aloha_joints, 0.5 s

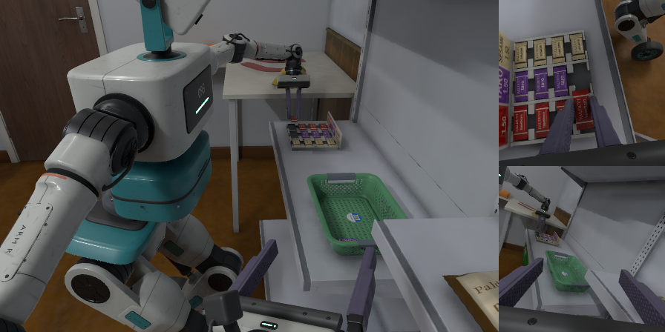R joints -18 65 28 94 -29 81 -95, 400 -338 250, 30 95 -7, 92 -27 27, 128. L joints 96 83 -113 42 -54 94 -124, 335 644 67, 8 -44 -89, -99 -17 -1, 27. Torso joints 206. Base. Camera 364 -694 589, -14 86 -50, 99 16 -1
[1.678, 1.446, -1.971, 0.738, -0.948, 1.639, -2.160, 0.21, -0.308, 1.131, 0.486, 1.645, -0.510, 1.411, -1.666, 1.00, 0.206, 0.000, 0.000, 0.000]

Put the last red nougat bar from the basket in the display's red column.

[1.613, 1.406, -1.984, 0.654, -0.898, 1.628, -2.231, 0.17, -0.307, 1.131, 0.485, 1.645, -0.510, 1.411, -1.666, 1.00, 0.206, 0.000, 0.000, 0.000]
